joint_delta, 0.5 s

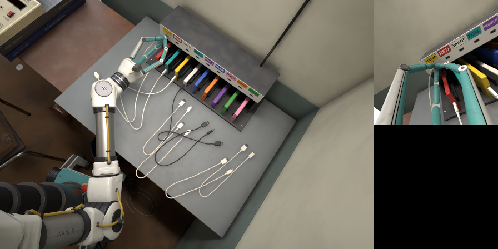R joints 3 19 -20 107 123 45 43, 678 -259 147, 95 -33 -1, -16 -45 -88, 2, tips 0 -8 198, 3 1 198, -8 7 199. Torso joints 464. Base. Camera 180 -464 841, 32 3 -95, 33 -94 8

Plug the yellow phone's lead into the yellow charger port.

R501498499498498500500498t500507498i494497497m510492496 B500500500
